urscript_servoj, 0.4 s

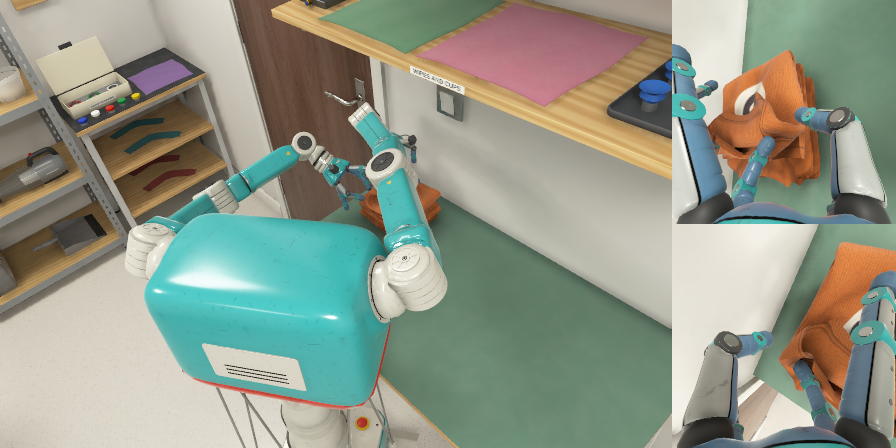R joints 96 5 -96 19 83 -85 -87, 656 -145 925, 23 -44 -87, -46 74 -49, 33, tips 0 -23 123, 92 0 112, 0 23 124, -92 0 112. L joints 66 18 -44 59 -76 71 -152, 531 -46 919, -17 -80 -57, -98 17 6, 32, tips 0 23 123, 94 0 110, 0 -22 123, -95 0 109. Torso joints 413. Base. Camera -574 -404 1895, 68 28 -68, 26 -96 -14
servoj([1.6740, 0.0808, -1.6835, 0.3261, 1.4495, -1.4806, -1.5242]) # right
rq_move(189) # right
set_thumb([0.000, -0.023, 0.123]) # right
set_index([0.092, 0.000, 0.112]) # right
set_middle([0.000, 0.023, 0.124]) # right
set_ring([-0.092, 0.000, 0.112]) # right
servoj([1.1451, 0.3216, -0.7689, 1.0284, -1.3216, 1.2328, -2.6545]) # left
rq_move(190) # left
set_thumb([0.000, 0.023, 0.123]) # left
set_index([0.094, 0.000, 0.110]) # left
set_middle([0.000, -0.022, 0.123]) # left
set_ring([-0.095, 0.000, 0.109]) # left
set_torso([0.413])
set_base([0.000, 0.000, 0.0000])

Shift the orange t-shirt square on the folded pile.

servoj([1.6901, 0.1030, -1.6736, 0.3615, 1.4500, -1.4873, -1.5102]) # right
rq_move(193) # right
set_index([0.096, 0.000, 0.109]) # right
set_middle([0.000, 0.022, 0.123]) # right
set_ring([-0.097, 0.000, 0.108]) # right
servoj([1.1490, 0.3358, -0.7613, 1.0268, -1.3126, 1.2477, -2.6593]) # left
rq_move(193) # left
set_index([0.096, 0.000, 0.109]) # left
set_ring([-0.096, 0.000, 0.109]) # left
set_base([0.000, 0.000, -0.0001])
